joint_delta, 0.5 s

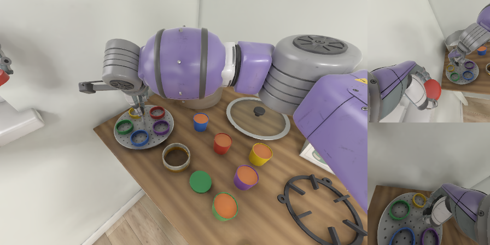R joints 120 0 -93 87 -125 78 -102, 525 165 950, 0 0 -100, 97 25 0, 16, tips 15 31 124, 24 61 125, 6 63 125, -10 41 59. L joints 105 92 -32 126 98 -92 31, 371 339 1151, 0 0 -100, -100 9 0, 52, tips 15 -14 124, 24 -81 125, 6 -81 125, -10 -43 56. Torso joints 391. Base. Head 3 47. Camera 178 4 1270, 68 3 -73, 5 -100 0

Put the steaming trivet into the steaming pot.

R581511567470586551440485t502519494i498491497m500490496r500501498 L500499500500499499501485t505463490i498519496m500518496r500500500 B500500500
